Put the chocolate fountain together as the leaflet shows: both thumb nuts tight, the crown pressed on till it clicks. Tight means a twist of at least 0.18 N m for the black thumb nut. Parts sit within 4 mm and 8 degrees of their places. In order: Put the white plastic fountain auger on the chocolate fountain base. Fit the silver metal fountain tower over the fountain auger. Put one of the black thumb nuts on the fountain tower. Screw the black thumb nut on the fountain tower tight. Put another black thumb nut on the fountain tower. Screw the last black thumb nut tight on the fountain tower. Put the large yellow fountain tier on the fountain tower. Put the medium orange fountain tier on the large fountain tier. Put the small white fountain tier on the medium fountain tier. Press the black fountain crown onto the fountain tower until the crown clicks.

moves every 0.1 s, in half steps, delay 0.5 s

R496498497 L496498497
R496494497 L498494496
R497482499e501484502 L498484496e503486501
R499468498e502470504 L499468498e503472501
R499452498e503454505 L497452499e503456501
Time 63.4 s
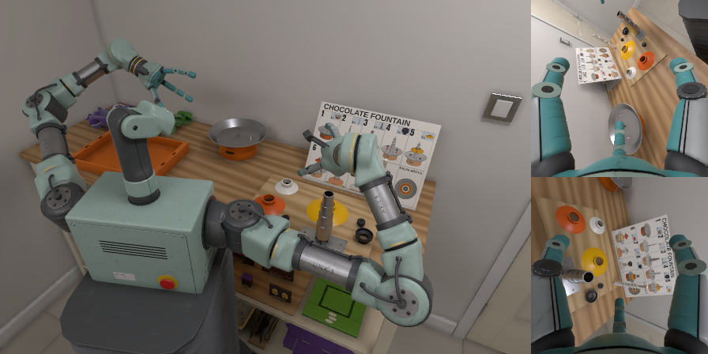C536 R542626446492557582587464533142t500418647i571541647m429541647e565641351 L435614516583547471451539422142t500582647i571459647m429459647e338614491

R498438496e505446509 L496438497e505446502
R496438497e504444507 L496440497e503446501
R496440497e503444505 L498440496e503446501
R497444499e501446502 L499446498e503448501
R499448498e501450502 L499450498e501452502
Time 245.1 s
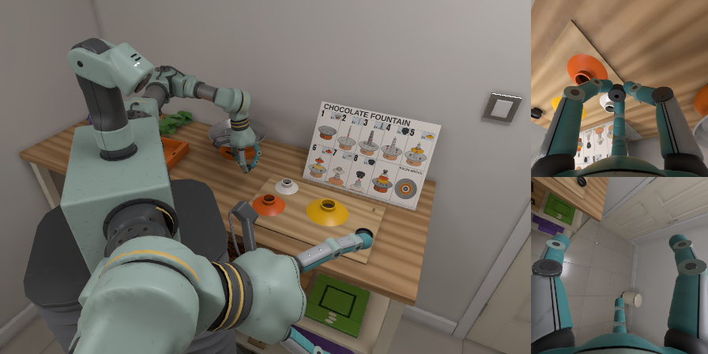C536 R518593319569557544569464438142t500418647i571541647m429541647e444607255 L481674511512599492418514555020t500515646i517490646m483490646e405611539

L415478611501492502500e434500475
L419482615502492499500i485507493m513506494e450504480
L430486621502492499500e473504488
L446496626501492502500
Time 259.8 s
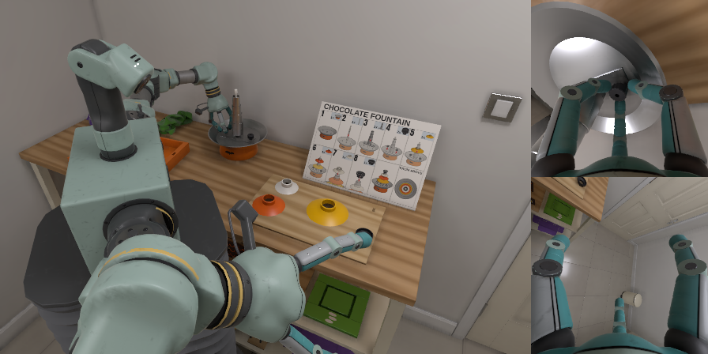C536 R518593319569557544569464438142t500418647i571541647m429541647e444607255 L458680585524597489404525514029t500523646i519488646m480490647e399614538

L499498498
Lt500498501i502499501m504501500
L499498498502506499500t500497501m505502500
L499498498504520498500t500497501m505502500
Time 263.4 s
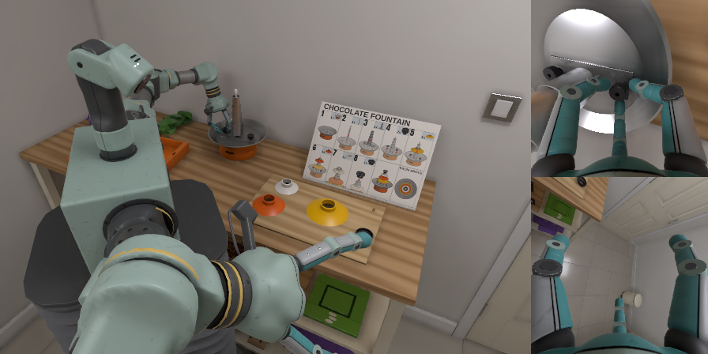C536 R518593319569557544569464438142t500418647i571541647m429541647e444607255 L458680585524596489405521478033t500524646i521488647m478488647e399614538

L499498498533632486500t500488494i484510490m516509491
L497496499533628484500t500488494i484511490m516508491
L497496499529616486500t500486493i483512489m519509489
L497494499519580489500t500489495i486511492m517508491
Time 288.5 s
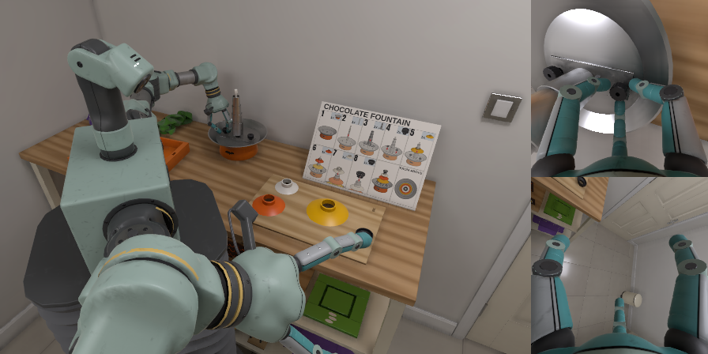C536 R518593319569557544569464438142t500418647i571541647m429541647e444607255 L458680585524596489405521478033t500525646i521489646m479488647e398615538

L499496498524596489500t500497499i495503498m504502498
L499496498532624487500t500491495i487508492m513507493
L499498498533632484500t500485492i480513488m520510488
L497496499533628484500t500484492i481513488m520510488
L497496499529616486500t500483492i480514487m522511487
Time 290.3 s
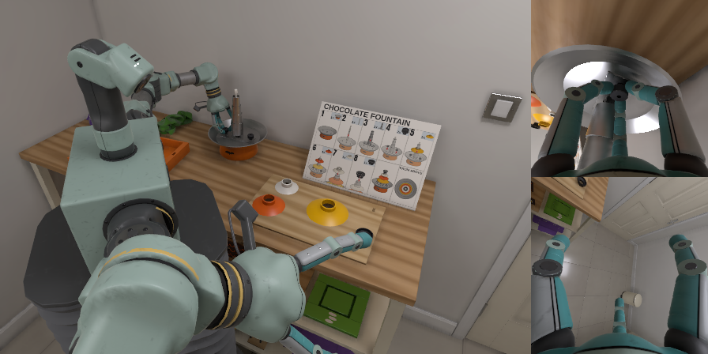C536 R518593319569557544569464438142t500418647i571541647m429541647e444607255 L458681585523597489451522585021t500519646i515490645m483491646e399617538

L497498499470384512500t500501500i502499500m499498500
L497498499480422509500
L497498499491460505500t500502501i503500501
hold
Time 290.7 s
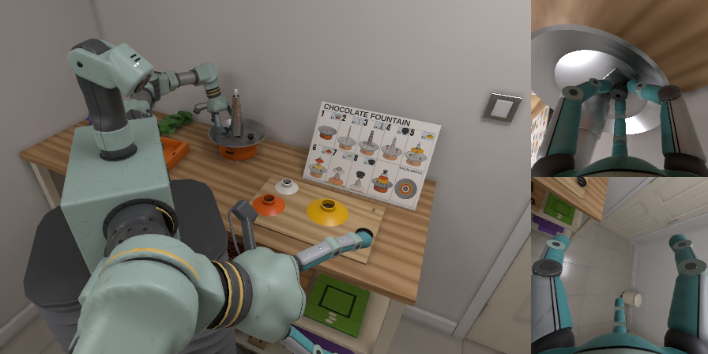C536 R518593319569557544569464438142t500418647i571541647m429541647e444607255 L458680585524597490414526543028t500522646i518488646m480490647e399616538

hold
hold
L501496497502506499500t500495500i497501500m504502500
L501496497505520497500i496502500m505502500
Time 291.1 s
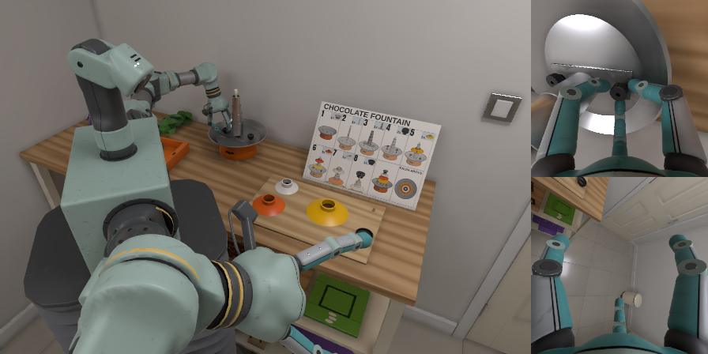C536 R518593319569557544569464438142t500418647i571541647m429541647e444607255 L458680585524596489404522481031t500523646i520488646m479488647e399616538

L499496498514558492500t500494500i496502500m505502500
L499496498524596489500t500495500i496502500m505503500
L497496499531624485500t500496498i496502498m504502498
L499498498533632486500t500489494i488507493m512507493
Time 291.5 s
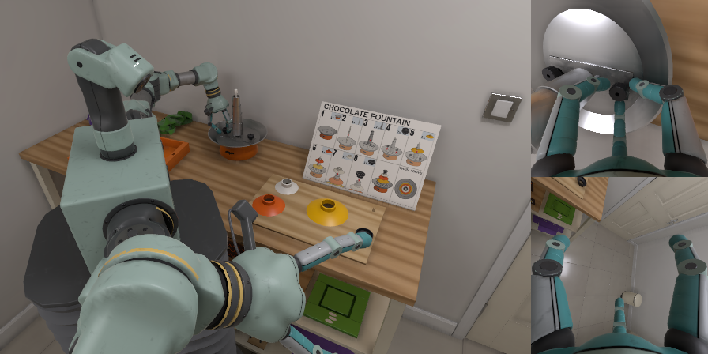C536 R518593319569557544569464438142t500418647i571541647m429541647e444607255 L458681585524597489405521479032t500524647i521489646m479488647e399616538

L499498498533630484500t500484491i481512488m519511487
L499496498529616486500t500485493i484511490m518510489
L499496498520580491500t500484492i482512489m520511487
Lt500488495i487509494m516508492
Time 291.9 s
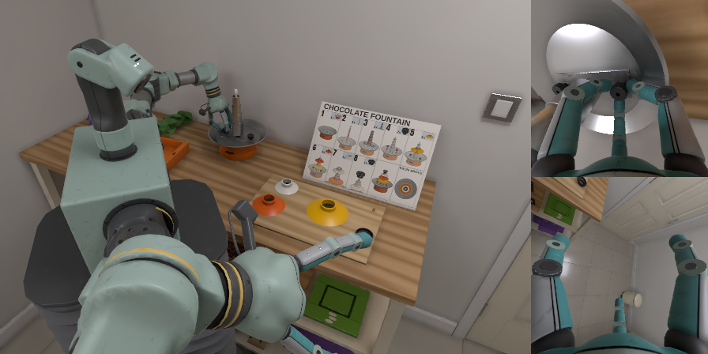C536 R518593319569557544569464438142t500418647i571541647m429541647e444607255 L458680585524596489407526526023t500520647i517490647m484491647e399616538

Lm516508491
Li488509494
Lt500486493i486511492m519510489
Lt500489495i488508494m515508492
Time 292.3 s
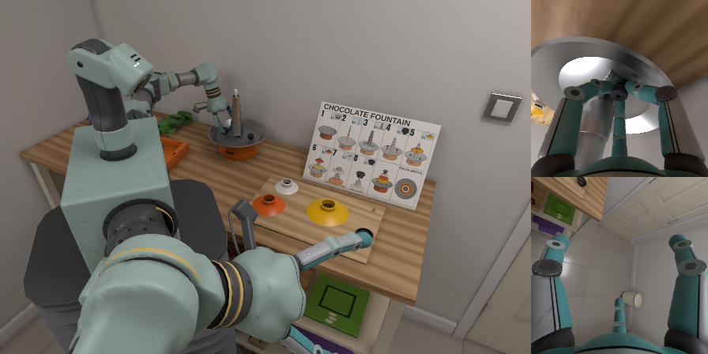C536 R518593319569557544569464438142t500418647i571541647m429541647e444607255 L458681585524597489448522582020t500518646i515490645m484491646e399617538

L499496498499494498500t500496498i496503498m505503497
L499496498496480500500t500501500i501500500m499500500
L497496499487442505500t500502500i502499500m498499500
L497496499476404511500t500503500i502498500m497498500
L499496498469376515500t500503500i502498500m497498500
L499496498467368516500
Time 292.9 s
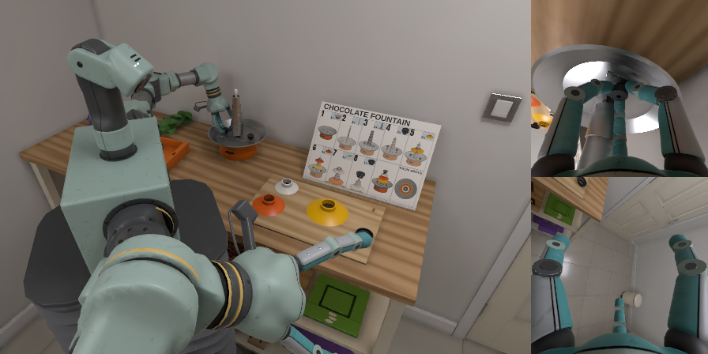C536 R518593319569557544569464438142t500418647i571541647m429541647e444607255 L458681585523597489452521585021t500518646i515490645m484491646e399617538

L499498498469372515500t500502500i501499500m498499500
L496498497471384514500i501500501
L496496497480420509500t500502500i502500501m499499500
hold
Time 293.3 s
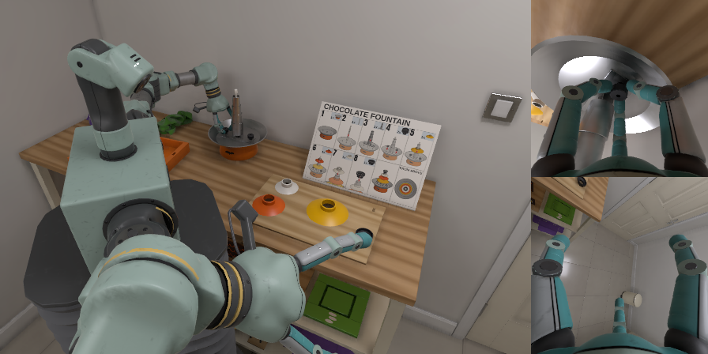C536 R518593319569557544569464438142t500418647i571541647m429541647e444607255 L458680585524597489424525560027t500521646i518489645m481489647e399616538

L499496498i501499500
Li501499500
hold
Lt500496500i497501501m504502500
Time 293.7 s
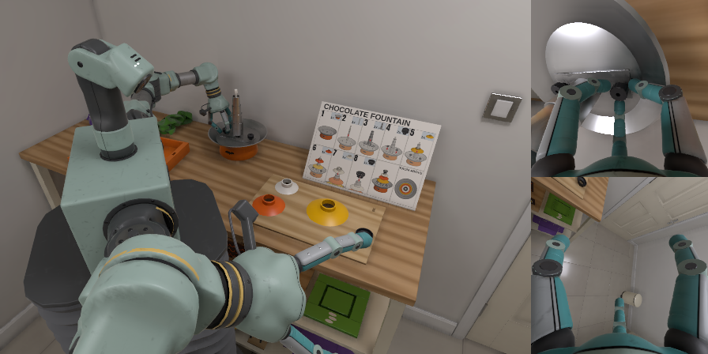C536 R518593319569557544569464438142t500418647i571541647m429541647e444607255 L458681585524597489403522489031t500524646i520488646m479488647e399616538

L499498498502506499500m505503500
L499498498505520497500t500495500i496502500
L499498498514558492500t500495500i495503500m505503500
L499496498524596489500t500495500m503502500
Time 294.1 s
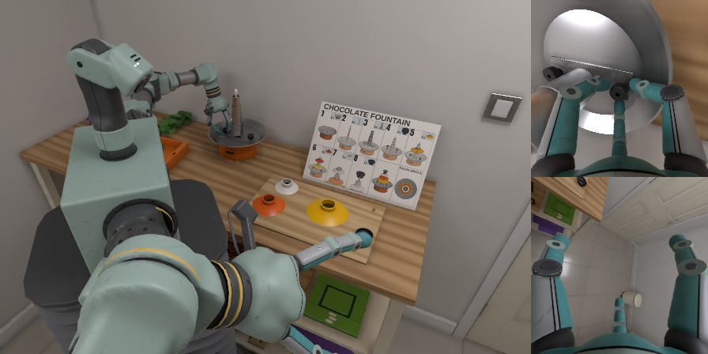C536 R518593319569557544569464438142t500418647i571541647m429541647e444607255 L458680585524597489405521478033t500525646i521489646m479488647e399616538

L499496498531624485500t500493497i491506495m510505495
L499498498534632483500t500487493i482511489m518510489
L499498498533628484500t500486493i482511489m519510488
L497496499529616486500t500488494i485509491m517509490
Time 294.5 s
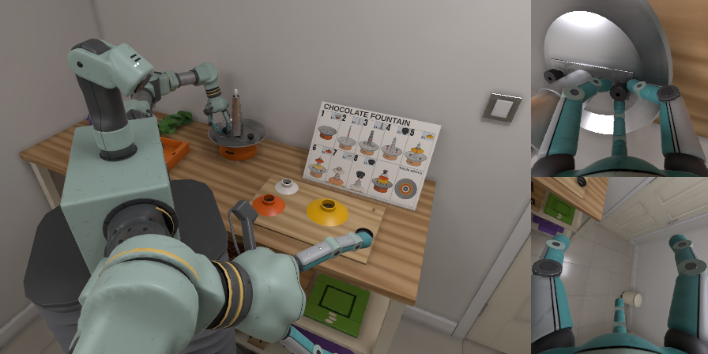C536 R518593319569557544569464438142t500418647i571541647m429541647e444607255 L458681585524596489403523491024t500520647i518490647m483490647e399616538

L497496499520580491500i486510492
Li486510492m518509489
Lt500488494i486511492m520509489
hold
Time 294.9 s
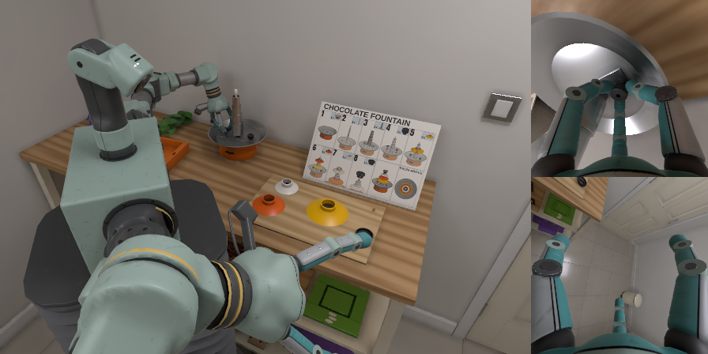C536 R518593319569557544569464438142t500418647i571541647m429541647e444607255 L458681585524596489426526562020t500518646i515490646m484492647e399617538

hold
L500494500500492500500t500494497i493506496m511505494
L500494500496480502500t500501500i499500500m500501500
L500494500487442505500t500502500i501499500m499499500
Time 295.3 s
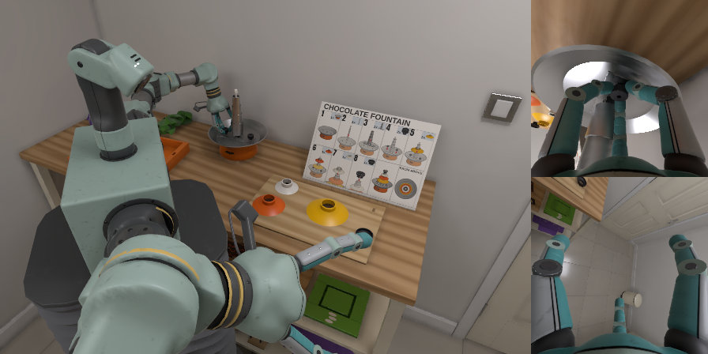C536 R518593319569557544569464438142t500418647i571541647m429541647e444607255 L458681585523597489453521585020t500518646i514490645m484492647e399617538

L499496498477404508500t500502500i502499500m497499500
L499498498470376512500t500503500i502498500m497499500
L499498498467368516500t500503500m497499500
L499498498467372516500i501498500
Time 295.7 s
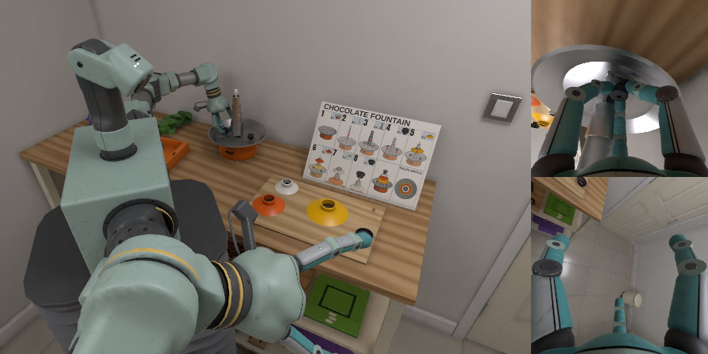C536 R518593319569557544569464438142t500418647i571541647m429541647e444607255 L458681585523597489449522583022t500519646i515490646m483491647e399617538

L499498498471384514500i502499500m498498499
L496496497480420509500t500501500
L496496497i502500500
hold
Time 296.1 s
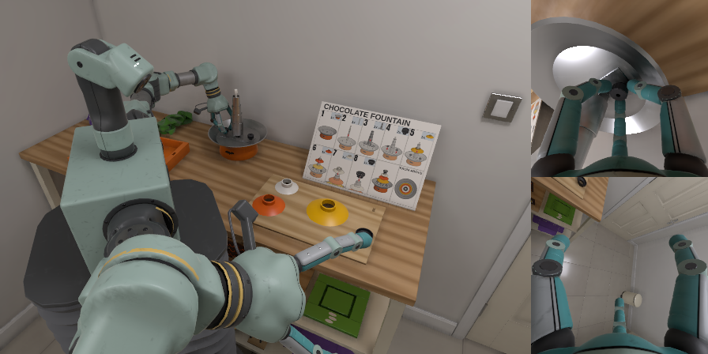C536 R518593319569557544569464438142t500418647i571541647m429541647e444607255 L458680585524596489410526534028t500523646i518488646m480490647e399617538

Li501499500
hold
Lt500497501i498501501m503501500
L501498497502506499500t500496501m504502500
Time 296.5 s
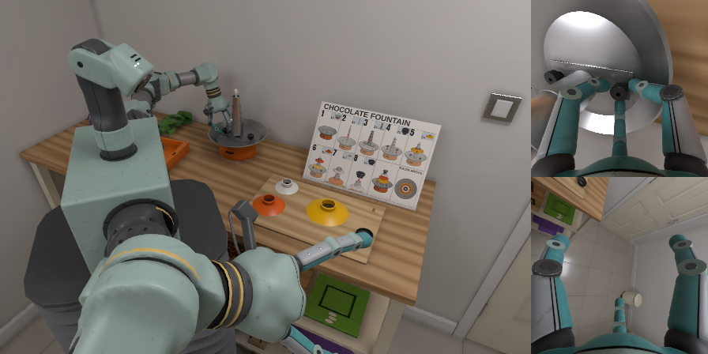C536 R518593319569557544569464438142t500418647i571541647m429541647e444607255 L458680585524597489404521479032t500524646i520488646m478488646e399616538

L499498498505520497500t500496500i497502500m504502500
L499498498515558494500t500495500i496502500m504502500
L499496498524596489500t500499500i496502500m504502500
L499496498531624485500t500496498i495503498m504502498
L499496498533632484500t500488494i487509492m513507493
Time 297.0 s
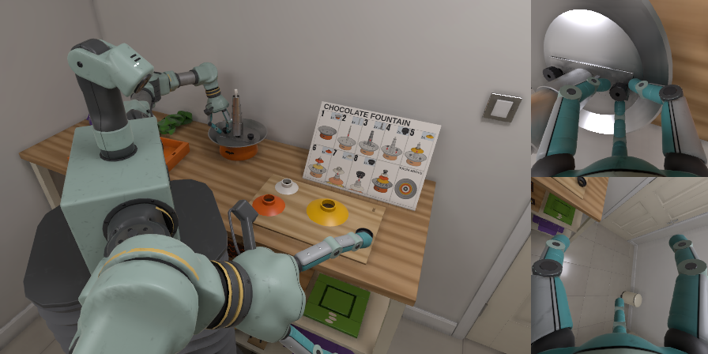C536 R518593319569557544569464438142t500418647i571541647m429541647e444607255 L458680585524596489405521479029t500522647i520489647m480489646e399617538

L499498498533628484500t500482491i480513487m521511487
L499496498529616486500i482512489m520510488
L499496498520580491500t500486493i485510491m517509490
L499494498511542494500t500488495i488509493m515508492
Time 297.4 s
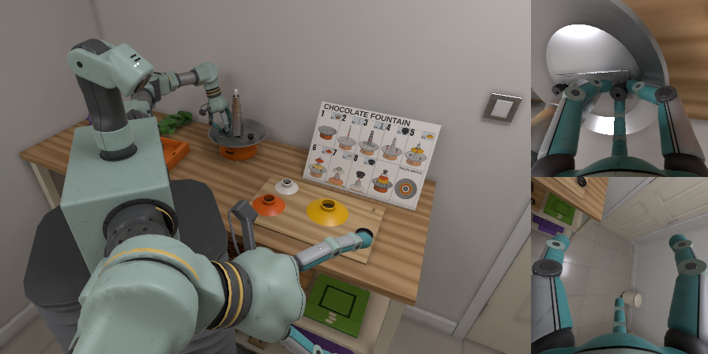C536 R518593319569557544569464438142t500418647i571541647m429541647e444607255 L458680585524597489407526526024t500520647i517490647m483491647e399617538

Lt500489495i489508494m514507492
Lm515507492
Lt500487494i488509493m516508491
L500496500502498499500t500490495i490507495m513506493
